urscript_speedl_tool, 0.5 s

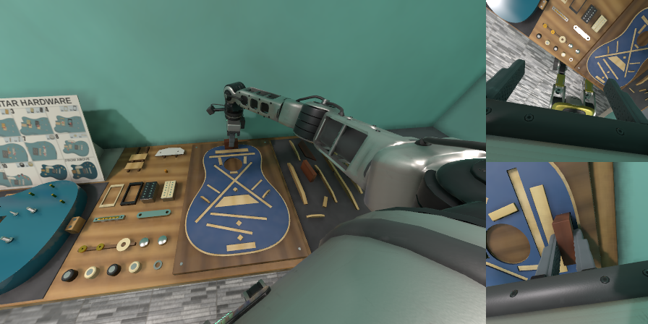R -49 439 536, -11 99 -1, -11 -1 99, 19. L -351 -4 197, 0 100 0, 86 0 51, 110. Base. Head -31 46. Camera 492, 0 72 69, 100 0 0

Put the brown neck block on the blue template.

speedl(in_tool([-0.001, 0.000, 0.000, 0.01, 0.01, 0.00]), a=5) # right
rq_move(177) # right
speedl(in_tool([0.000, 0.000, 0.000, 0.00, 0.00, 0.00]), a=5) # left
rq_move(0) # left
set_base([0.000, 0.000, 0.000])
set_head([0.00, 0.00])
